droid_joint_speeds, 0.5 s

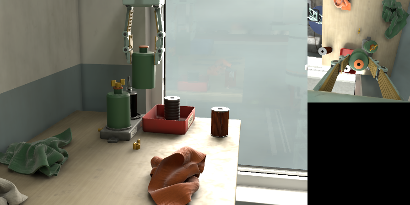R joints -64 40 102 0 37 65, 367 704 258, 0 1 -100, 1 100 1, 76. Torso joints 269. Base. Camera -934 375 436, 95 21 -24, 22 -98 0

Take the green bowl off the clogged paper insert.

[-0.08, 0.09, 0.39, 0.01, -0.48, 0.07, 0.62, 0.000, 0.000, 0.000, 0.000]
